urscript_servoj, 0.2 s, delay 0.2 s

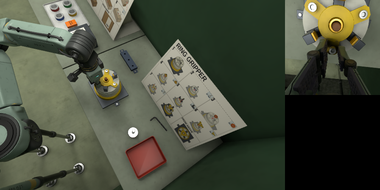R joints -90 105 64 126 -118 -101 -56, 536 130 131, 0 0 -100, 23 -97 0, 19. Torso joints 613. Base. Camera 537 -190 760, 24 27 -93, 90 -42 11
servoj([-1.5767, 1.8371, 1.1097, 2.2014, -2.0661, -1.7595, -0.9722])
rq_move(215)
set_torso([0.613])
set_base([0.000, 0.000, 0.0000])

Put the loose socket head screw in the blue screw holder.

servoj([-1.5719, 1.8320, 1.1077, 2.1983, -2.0661, -1.7678, -0.0360])
